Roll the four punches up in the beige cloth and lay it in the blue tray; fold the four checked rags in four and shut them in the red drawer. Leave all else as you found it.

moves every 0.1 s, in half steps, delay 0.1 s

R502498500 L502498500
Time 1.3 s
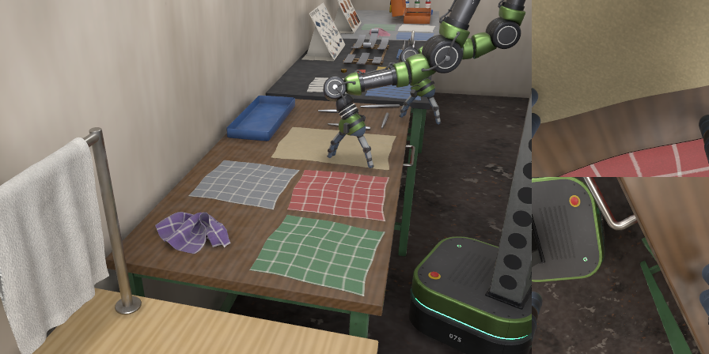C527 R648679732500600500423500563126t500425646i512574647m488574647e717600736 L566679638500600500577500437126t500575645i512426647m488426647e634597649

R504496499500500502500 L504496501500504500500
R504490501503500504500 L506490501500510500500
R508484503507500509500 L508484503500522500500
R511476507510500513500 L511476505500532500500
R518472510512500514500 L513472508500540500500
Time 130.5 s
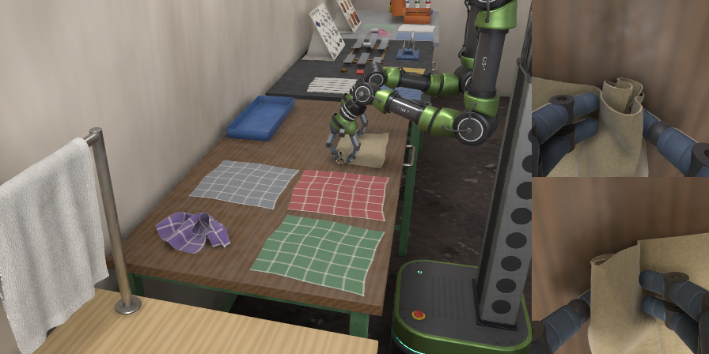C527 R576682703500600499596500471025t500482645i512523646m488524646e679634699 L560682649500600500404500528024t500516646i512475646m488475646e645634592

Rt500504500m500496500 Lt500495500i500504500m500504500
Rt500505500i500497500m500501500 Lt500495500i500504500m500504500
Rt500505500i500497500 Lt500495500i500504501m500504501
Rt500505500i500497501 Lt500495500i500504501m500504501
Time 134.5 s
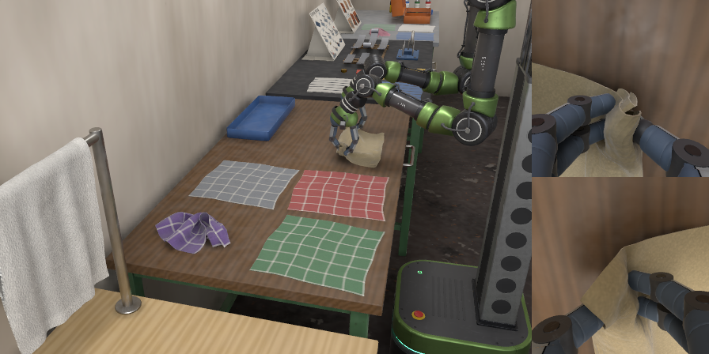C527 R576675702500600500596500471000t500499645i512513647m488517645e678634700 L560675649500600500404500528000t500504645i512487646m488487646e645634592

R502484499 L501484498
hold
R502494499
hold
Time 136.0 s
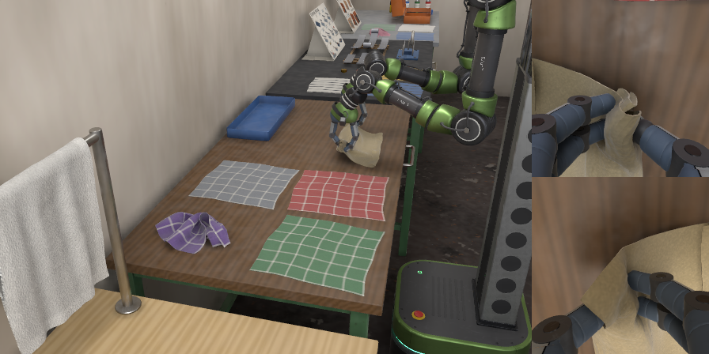C527 R576672702500600500596500471000t500499645i512513647m488517645e677634700 L560672649500600499404500528000t500504645i512487646m488487646e644634593

R487446504 L487448504
R483438507499500496500 L481440505499500496500
R479436508 L479436506m500522489
R477438508499500496500 L475436507499500496500
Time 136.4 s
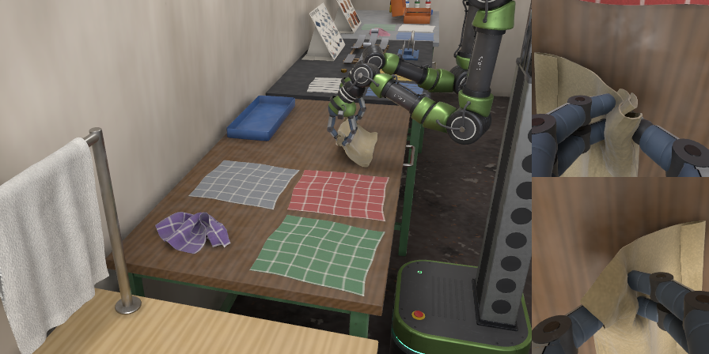C527 R574665703501600499596499471000t500499645i512513647m488517645e671634699 L558665650501600499404501528000t500504645i512488646m488488646e639634596

R476440509499500496500 L473438508499500496500
R471442508498500494500 L471442506498500494500
R467442509498500492500 L467444507498500492500
R463446510497500490500 L463446508497500490500
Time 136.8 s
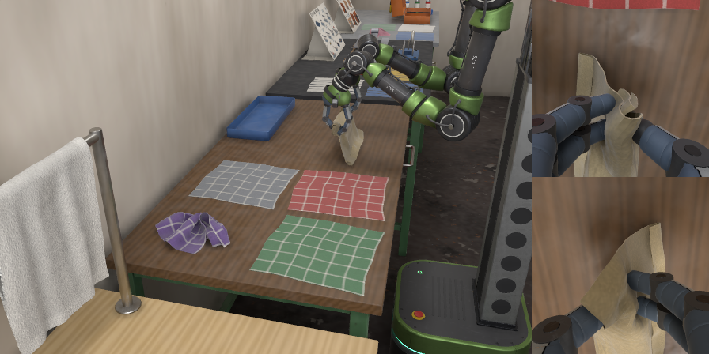C527 R570657704503600499596497471000t500499645i512513647m488517645e665634699 L554657651503600499404503528000t500504645i512488646m488488646e634633600

R460448513497500490500 L460448511497500488500
R456450514497500488500 L456450513497500488500
R454452515497500488500 L456452513497500488500
R460458513497498490500 L460458511
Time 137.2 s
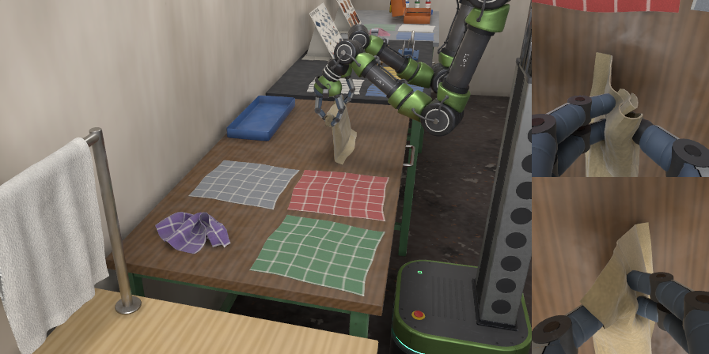C527 R564650706508600497595491471000t500499645i512513647m488517645e653632700 L548650653508600497404509528000t500504645i512487646m488488646e624631606

R468466511498500492500 L467466509498500494500
R479476506 L479478506499500496500
L490486501
R498492501
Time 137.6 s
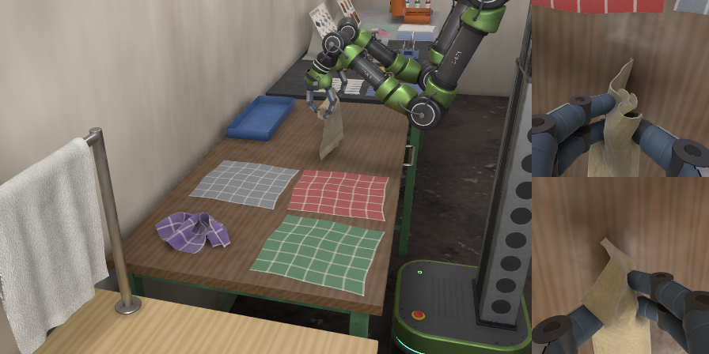C527 R558645707513599496595486472000t500499645i512513647m488517645e643629701 L542645654513599496405513527000t500503645i512487646m488488646e616628611

hold
hold
hold
hold
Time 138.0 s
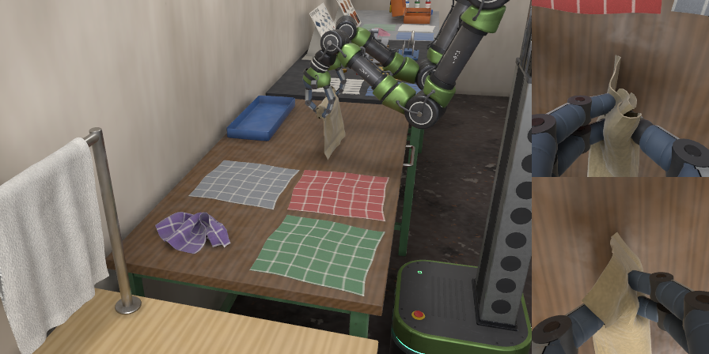C527 R558644707513599496595486471000t500499645i512513647m488517645e642629701 L542644654513599496405514527000t500503645i512487646m488488646e615628611

hold
hold
hold
hold
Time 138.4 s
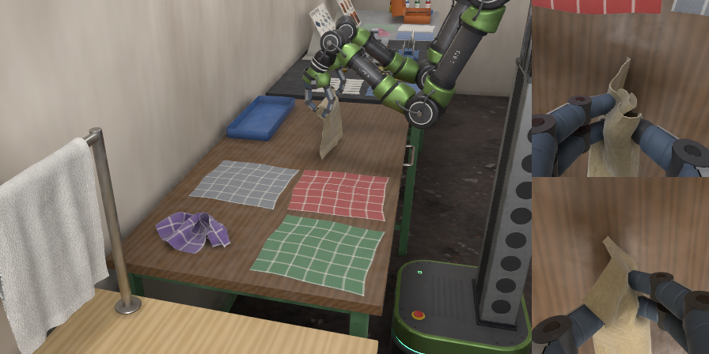C527 R557644708513599496595486471000t500499645i512513647m488517645e642629701 L542644655513599495405514527000t500503645i512487646m488488646e615628611

hold
hold
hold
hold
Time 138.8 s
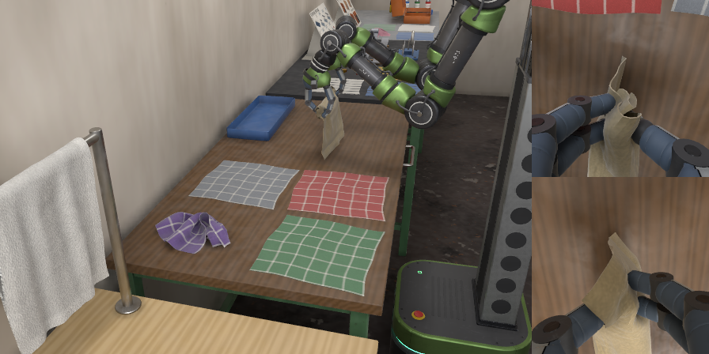C527 R557644708513599496595486471000t500499645i512513647m488517645e642629701 L542644654513599496405514527000t500503645i512487646m488488646e615628611

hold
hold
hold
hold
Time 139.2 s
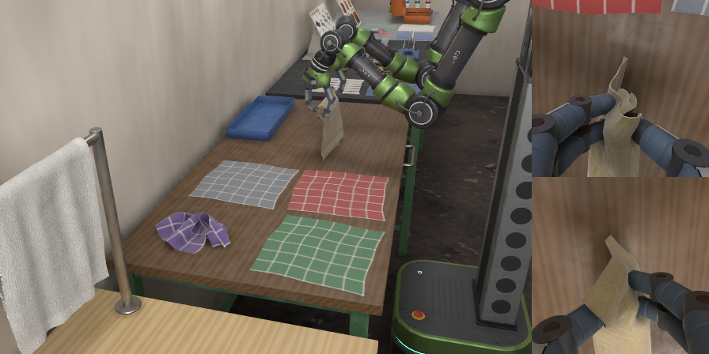C527 R557644708513599496595486471000t500499645i512513647m488517645e642629701 L542644654513599496405514527000t500503645i512487646m488488646e615628611

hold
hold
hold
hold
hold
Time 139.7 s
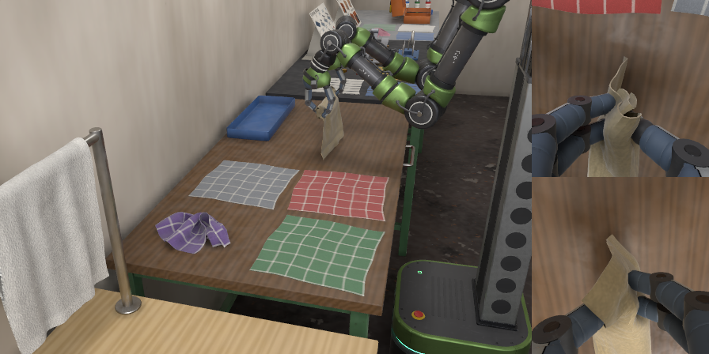C527 R557644708513599496595486471000t500499645i512513647m488517645e642629701 L542644654513599496405514527000t500503645i512487646m488488646e615628611

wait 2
R512498499499500498500 L512498497499500496500
R521500494498500494500 L519500495498500494500
R533506491495500489500 L533504491497500488500
R542510488493500483500 L542510486496500485500
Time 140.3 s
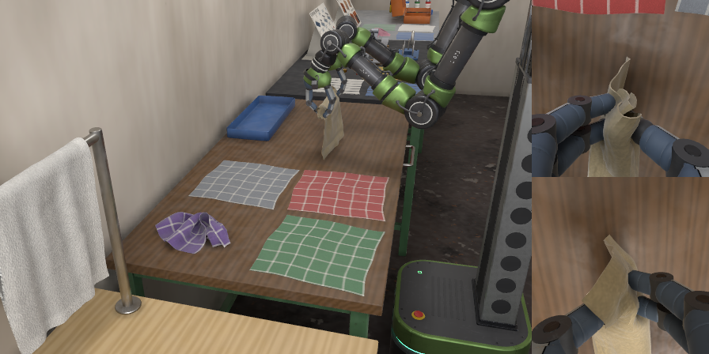C527 R559644707516599495594484471000t500499645i512513647m488517645e643629701 L543645654516599495405516527000t500503645i512487646m488488646e616628611

R546516487492500477500 L546516485494500479500
R546520487492500473500 L546522485492500473500
R542528488491500469500 L542528486491500469500
R538534489491500467500 L538534487491500467500
